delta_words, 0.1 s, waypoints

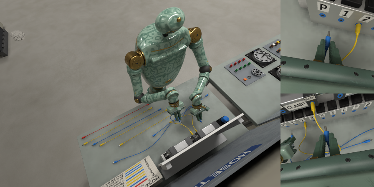R 216 913 310, 29 78 -55, -88 0 -47, 11. L 422 1063 353, 28 79 -55, -89 0 -46, 12. Base. Camera 1132, -6 86 50, 100 6 0

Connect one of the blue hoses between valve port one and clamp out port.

R right 0 close 11 L left 12 down 6 near 35 ccw 1 close 11 B500500500
